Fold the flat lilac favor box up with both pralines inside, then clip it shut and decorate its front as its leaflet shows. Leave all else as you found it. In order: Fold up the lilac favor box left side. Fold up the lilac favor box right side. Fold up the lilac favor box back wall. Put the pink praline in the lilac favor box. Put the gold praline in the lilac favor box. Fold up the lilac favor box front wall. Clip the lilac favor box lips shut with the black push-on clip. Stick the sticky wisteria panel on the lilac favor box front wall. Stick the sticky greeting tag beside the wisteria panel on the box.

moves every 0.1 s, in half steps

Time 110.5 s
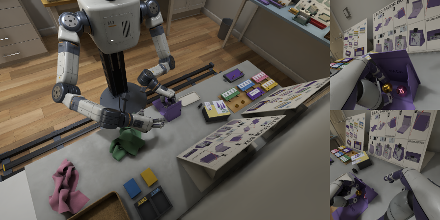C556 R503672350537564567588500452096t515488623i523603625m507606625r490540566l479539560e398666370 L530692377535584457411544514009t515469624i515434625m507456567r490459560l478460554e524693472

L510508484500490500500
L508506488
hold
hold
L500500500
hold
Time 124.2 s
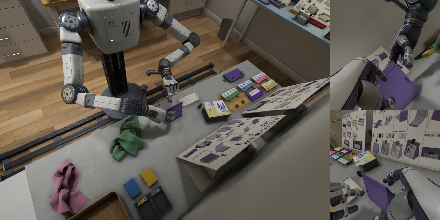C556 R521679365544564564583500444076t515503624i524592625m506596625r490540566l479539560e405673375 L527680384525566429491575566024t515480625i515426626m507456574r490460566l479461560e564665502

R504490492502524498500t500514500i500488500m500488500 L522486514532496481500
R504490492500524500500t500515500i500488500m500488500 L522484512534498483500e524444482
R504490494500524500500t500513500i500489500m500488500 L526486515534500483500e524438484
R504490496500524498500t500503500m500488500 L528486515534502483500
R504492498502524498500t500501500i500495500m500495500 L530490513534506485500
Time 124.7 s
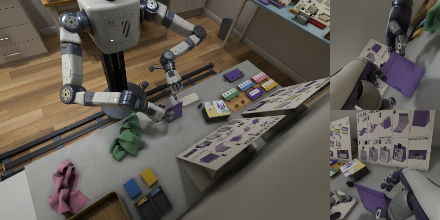C556 R522676363557563553568500427041t515520624i524576626m506577625r490540566l479539560e402675376 L534677389539578451502552585024t515481624i515426626m507456574r490460566l479461560e570651498

R504490496502524498500t500502500i500496500m500495500 L532490513536508487500
R506490498502524498500i500498500m500499500 L536492513534512489500
R506492498500522500500t501509498i499495499m500495499r500500498l500500498 L538494511532516489500
R508496502500516500500t501503500i500497500m500498500r499500500l500499500 L546496511532520491500
R510500504500510500500t501508498i500495499m500495499r500500499l500500499 L548500509530522493500
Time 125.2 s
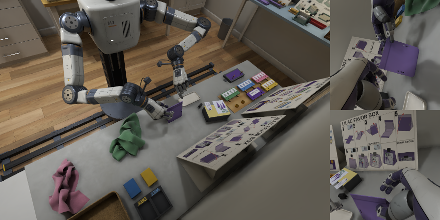C556 R524674362567562541553500415029t515526623i523569625m506571625r490540565l479539559e403678379 L545676393544585471518523596024t515481624i515426626m507456574r490460566l479461560e573637500

R508502504500506500500t500496501i500502500m500501500r500500501l500500501 L552504507526526495500
Rr500500501 L556510505522532496500
Rm500502501 L562512503514536498500
L562516503508536500500
L564518503500536500500
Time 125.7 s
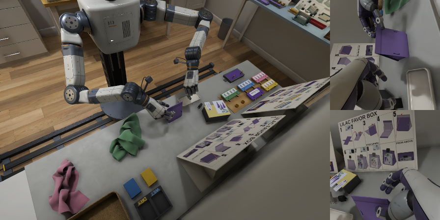C556 R525674362568562539550500414034t515523624i523571625m506571625r490540566l479539560e405678379 L559678394540588474545506589024t515481624i515426626m507456574r490460566l479461560e574630506

L562518501494536500500
L552516501492530500500
L534512499494520500500e500500506
L516506498496510498500e500500500
L504500498498504498500
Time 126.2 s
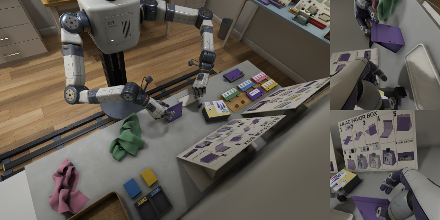C556 R525674362568562539550500414034t515522624i523571625m506571625r490540566l479539560e405679379 L571682393533586461563510577024t515481624i515426626m507456574r490460566l479461560e574630509

L500502502500502500500
hold
L500500500
hold
hold
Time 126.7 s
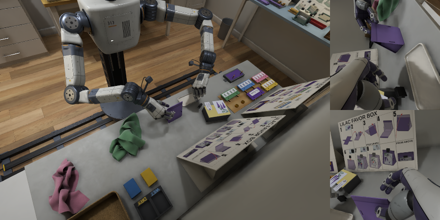C556 R525674362568562539550500414034t515522624i523571625m506571625r490540566l479539560e405679379 L570682393532586461564510576024t515481624i515426626m507456574r490460566l479461560e574630509

hold
L498498500
hold
hold
hold
Rt500506500i500496500m500495500 L506512496500504500500
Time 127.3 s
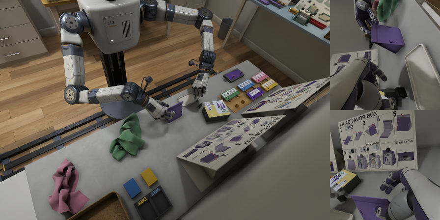C556 R525674362568562539550500414034t515522624i523571625m506571625r490540566l479539560e405679379 L570681393532586461564510576024t515481624i515426626m507456574r490460566l479461560e574630509

R498500498 L512524490500508500500
Rt500505500i500496500m500495500 L514530488500508500500
Rt500505500i500496500m500495500 L512532488500506500500
Ri500496500m500495500 L510530488
Rt500504500i500496500m500494500 L510528488500502500500
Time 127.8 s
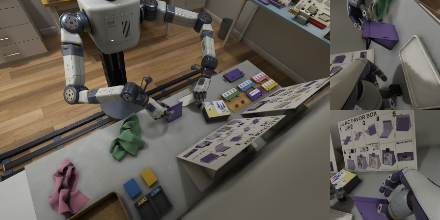C556 R525674362568562539550500414018t515531624i523565625m506563626r490540566l479539560e404678379 L573689390530586459568510573024t515481624i515426626m507456574r490460566l479461560e574634506

Rt500504500i500496500m500494500 L508522488
Rt500504500i500496500m500494500 L506516492
Rt499505500i500496500m500494500
Rt499505500i500496500m500494500 L500502500
Rt500500499i500496500m500499499
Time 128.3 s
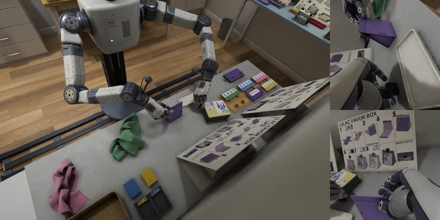C556 R524674362568562539550500414007t515535625i523558625m506555627r490540566l479539560e404678379 L574692388530586459569510572024t515481624i515426626m507456574r490460566l479461560e574637503

Ri500496500
Rt500500499i500496500
Ri500495500
Ri500499500
Rt501508498i499498499m500496499r500500499l500500499 L502502500
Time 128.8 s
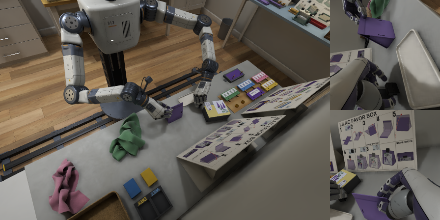C556 R525674362568562539550500414005t515534624i524553626m506556625r490540566l479539560e404678379 L574692388530586459568510572024t515481624i515426626m507456574r490460566l479461560e574637503

Rt501514496i499496498m499493497r500500497l500500497
Rt501511496i499496498m499494497l501500497
Rt501511496i499495498m499494497r500500497
Rr500500497l501501498
Rt501512496i499494498m500493497l501500498
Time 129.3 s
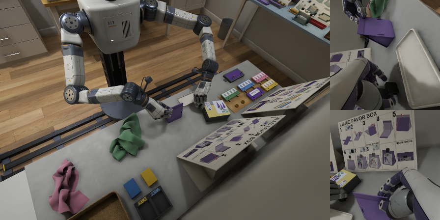C556 R525674362568562539550500414001t515537623i523552625m506554625r490540562l479540556e404678379 L575692388530586459568510572024t515481624i515426626m507456574r490460566l479461560e574637503

Rr500500497l500500498 Lt500494500i500506500
Rt502513496l500500498
Rt502514495r500501497l500500498 Lt500494500i500507500
Ri498494497m499493497l500501498 Lt500495500i500507500
Lt500496500i500507500
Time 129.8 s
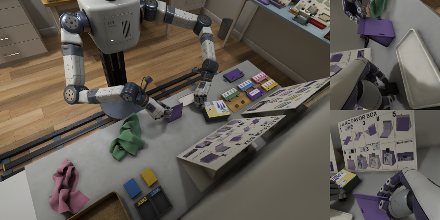C556 R525674362568562539550500414000t515538623i523552625m506553625r490541558l479540553e404678379 L575692388530586459568510572013t515474625i515434626m507456574r490460566l479461560e574637503

Lt500498500
Rt502514495m500494497r500501499l500501499 Lt500496499i500506498
Lt500491498i501509497m500500498r500500498l500500498
Lt501487496i502512496m500500497r500500497
Rr499501499 Lm500500497l501500497
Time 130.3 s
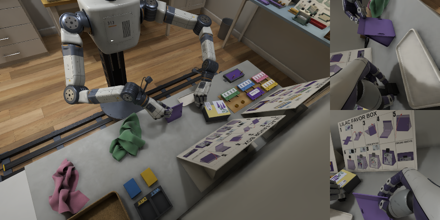C556 R525674362568562539550500414000t514538623i523552624m506552624r490542557l478541551e404678379 L575692388530586459568510572011t515473625i515437626m507456572r491460564l479461558e574637503

Lt501486497i502512497m500500497r500500497
Lt501487497m500500497r500500497l501500497
Lm500500497
Li502513496m500500497r499500497l500500498
L494482508m500500497l500500498
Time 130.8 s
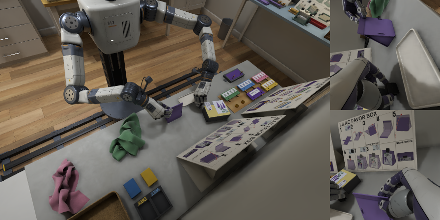C556 R525674362568562539550500414000t514538623i523552624m506552624r490542556l478542551e404678379 L575692388530586459568510572011t515473624i515437626m507456567r490460559l479461554e574637503

L482448524m500500497r500499497
R500500502 L465422525500502500500m500500497r500499498l500499498e505458532
Re498496496 L454416509500504500500e504458514
L444422487500506500500m500499498r500499499l500499499e502466492
L439428467500510500500
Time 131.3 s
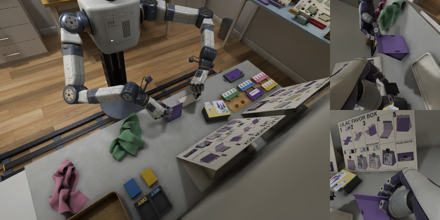C556 R525674362568562539550500414000t514538623i523552624m506552624r490542556l478542551e404678379 L564673390529586458571510570011t515473624i516437626m507455563r490459557l479460552e575628508

L437436457500512500500
L437436453500510502500r499499499l500499499
L435442453500510502500
Re498500500 L429454449500512500500e493476436
L423472444500514500500e489482432
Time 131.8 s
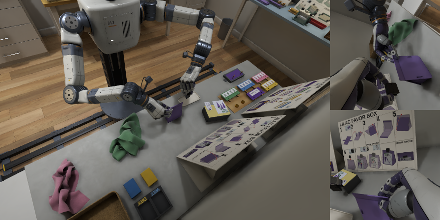C556 R525674362568562539550500414000t514538623i523552624m506552624r490542556l478542551e404678379 L545658378524586455578511562012t515473624i516437626m507455562r490458556l478459551e574623493

L419494442500514500500e485492428
L431514453500512500500e485500440
L455528469500508500500e489512458
L482526486e494514480
L494516496e498506494
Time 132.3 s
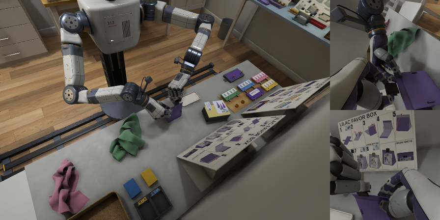C556 R525674362568562539550500414000t514538623i523552624m506552624r490542556l478542551e404678379 L533662369521586454582510556012t515473624i516437626m507455562r490458556l478459551e570623480

hold
hold
hold
L502500498502502500500
L502504494504504500500
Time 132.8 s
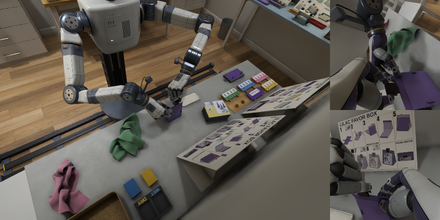C556 R525674362568562539550500414000t514538623i523552624m506552624r490542556l478542551e404678379 L533663369520587454583510556012t515473624i516437626m507455562r490458556l478459551e570623480

L500508492506506500500
L498510494
L498510498
Rt503512496i500495498r500501500 L500512502
L502512502
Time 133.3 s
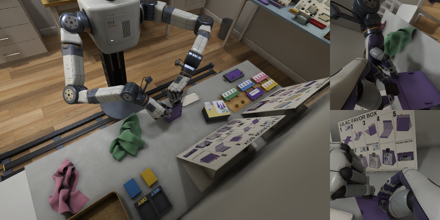C556 R525674362568562539550500414000t515538623i523552624m506552624r490543556l478542551e404678379 L532666368519588456584509554012t515473624i516437626m507455562r490458556l478459551e569624478

L502512500
L500512500
L500512500
L500510500
Rt502511496m500495498 L500506500
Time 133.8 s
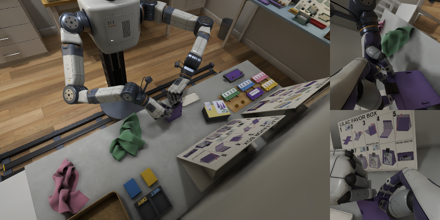C556 R525674362568562539550500414000t515538623i524551624m506552624r490543556l478542551e404678379 L532668368519588456584509554012t515473624i516437626m507455562r490458556l478459551e569626478

hold
hold
Lt502488497i502512497r500499500
Lt501494499i501506499
L500500500t500501500i500499500r500501500
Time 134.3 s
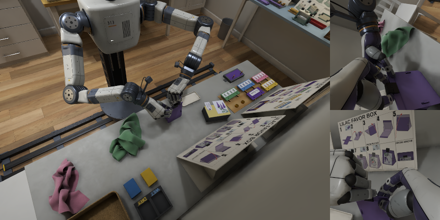C556 R524674362568562539550500414000t515538623i524551624m507552625r490543556l478542551e404678379 L532668368519588456584509554012t515473625i516436626m507455562r490457556l478459551e569626478

L500500502t500502500i500498500r500501500
L498496504t500504500i500496500
Rt503512496 L496480512t500511499i500487499m500501503r500501502l500501501
L496462522t500514499i499485499m500501506r500501503l500501503
L503450534t500508500i499490499r500501507l501502506
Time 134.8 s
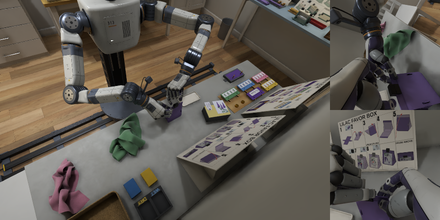C556 R525674362568562540550500414000t515538623i524551624m507552625r490543556l478542551e404678379 L532663372519588456584509554032t515486624i515422625m507456567r490459559l478460553e570624480

L513450540t500502500m499500506
L511470526m499500506
L504490510r500500502l500500502e502488510
R500502498 L500500500r500500502
Lm500500501r500500502l500500502
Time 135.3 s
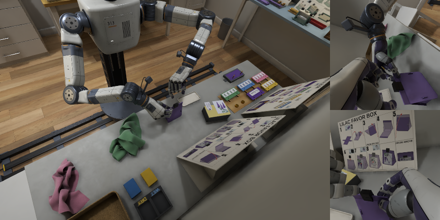C556 R525674362568562539550500414000t515538623i524551624m507552625r490543556l478542551e404678379 L534658376519588456584509554033t515486624i515420625m506456574r490460565l478461558e572621486

Lr500500502
L500500500e500526496
Re500502502 Le498554494
Le496564492
Le492566490
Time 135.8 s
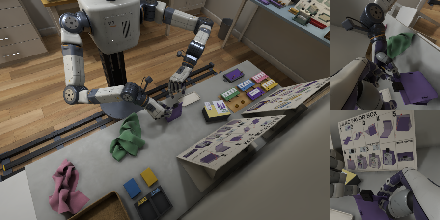C556 R525674362568562539550500414000t515538623i524552624m507552625r490543556l478542551e404678379 L534658376519588456584509554033t515486624i515420625m506456574r490460566l478461559e571629484

Le488566486
Le484568484
Le480568482
Le476566480
Le471566473
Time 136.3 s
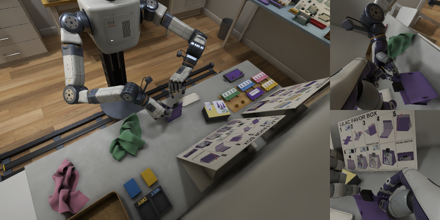C556 R525674362568562539550500414000t515538623i524552624m507552625r490543556l478542551e404678379 L534658376519588456584509554033t515486624i515420625m506456574r490460566l478461559e567647480

Le467566471
Le461566469
Rt504512496 Le455562465
Le451558463
Le447554461
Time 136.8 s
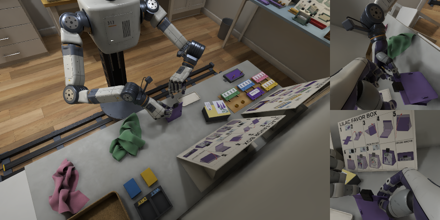C556 R525674362568562539550500414000t516538623i524552624m507552625r490543556l478542551e404678379 L534658376519588456584509554033t515486624i515420625m506456574r490460566l478461559e556664473

Le453544465
hold
hold
hold
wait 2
Lt500501501i501499501m500500502
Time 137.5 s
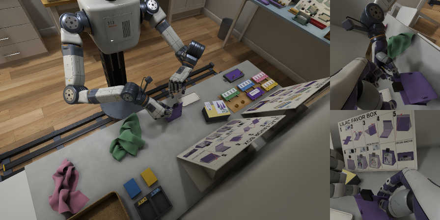C556 R525674362568562539550500414000t516538623i524552624m507552625r490543556l478542551e404678379 L534658376519588456584509554033t515486624i515420625m506456574r490460566l478461559e550669468

Lt500507502i502492502m500499514
Lt500516501i505484501m499485536
Lt500521499i506479499m499453546
Lt500518497i506485498m501441532
Li504491498m502462512
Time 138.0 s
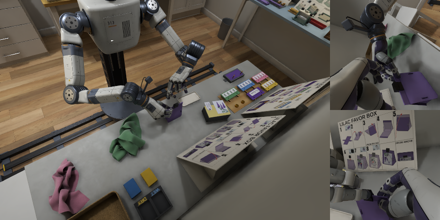C556 R525674362568562539550500414000t516538623i524552624m507552625r490543556l478542551e404678379 L534658376519588456584509554087t515508624i521397625m505414625r490460566l478461559e550669468

Lm501480501
hold
hold
hold
hold
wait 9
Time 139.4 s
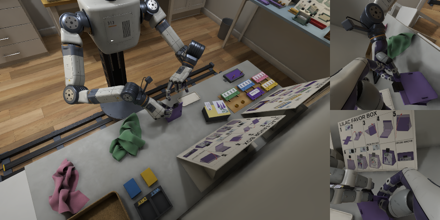C556 R525674362568562539550500414000t516538623i524552624m507552625r490543556l478542551e404678379 L534658376519588456584509554096t515512623i523394624m506394626r490460566l478461559e550669468

L520504512494492508500t500486501i500508501m500508499
R502498498502502502500 L542508523486484514500t500483501i500512501m500512499
R508498494512506506500t503511496i498496499m499494497 L553512529482478518500t500485501i500513500m500511500
R516498488522512512500 L551512529484478518500t500486500i500511499m500513500
R518498484528514517500 L547512527484480518500t500486500i500512500m500512500e487540550
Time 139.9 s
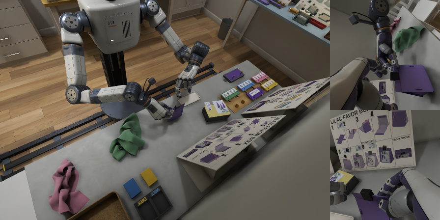C556 R527674361567561542545512411000t516538623i523552625m507552625r490543556l478542551e408677378 L544660382515584448572526564063t515490624i523412625m506411625r490460566l478461559e550677479

R518500482528516517500t503512496i499494498 L547512527482480518500t500488500i500513500m500512500
R516502480528516517500 L547514527482480518500t500490500i500513500m500512500
R514502480530516517500 L549514527484480518500t500491500i500512500m500512500
R512504480530516515500 L552516525484480518500t500492500i500510500m500512500
R510506480528514513500 L552518523484480518500t501500500i500501500m500501500
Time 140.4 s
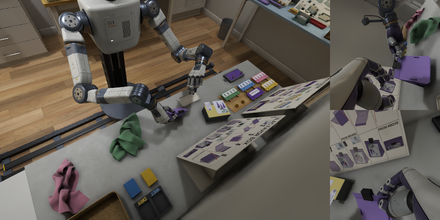C556 R530674356565558549529541413000t516538624i524552625m507551624r490543556l478542551e418672377 L557663388512577438554548570029t515475624i523431625m506430625r490460566l478461559e546686492

R508508480530514513500 L552520523484478518500t501492498i500504499m500504499r500500498l501500499
R506510480530516511500 L552522521484478518500t500499500i500501500m500502500r500500499l501500500
R506512480530516511500 L554526519484480518500t500491498i500505499m500506498r500500498l500500499
R504514480530516511500 L554528519484480518500t499501501i500501501m500502501r500500501l500500501e464528515
R504514482532516509500 L556530517482478518500t500496499i500502500m500502500r500500501l500499500
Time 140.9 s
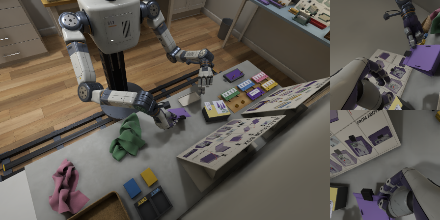C556 R532677351568549555513566426000t516538624i524552625m507551624r490543556l478542551e425668377 L571669393512570429531565569021t515470624i523434625m506434625r490460565l479461559e538693499

R500518484532516507500 L554532517482478518500t500504501i500498501m500498501l500500501
R498520484532514507500 L556534515484480518500i500499500m500499500
R498520484530514507500 L558534515484480516500t500503501m500500501
R496520486530516505500 L558536513484478516500i500501500m500501500
R494522488532516505500t502512496 L556538513484478518500
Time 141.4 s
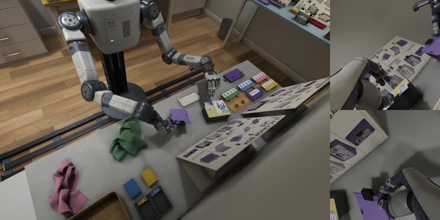C556 R531682347574536557500585447000t516538624i524552625m507551624r490543556l478542551e429666378 L587678396516560422506578562024t515473624i523434625m506434625r490460566l478461560e530699500

R492524490532516503500 L554536513484480518500
R494524492530514503500 L554536513484480518500
R494522494526512503500 L544528511486484514500
R494516496520508500500 L532520507490488510500
R496508498510504500500 L516508502
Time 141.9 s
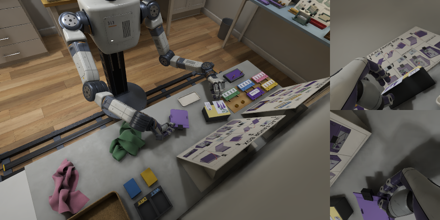C556 R530687345579523556495595468000t516538624i524552625m507552624r490543556l478542551e430667379 L598685398519553417488585552024t515473624i523434625m506434625r490460566l478461560e525701497

hold
L500500500
hold
L500500498
R500502500500500496500 L502500488500498500500
R498504500500500494500 L504500478
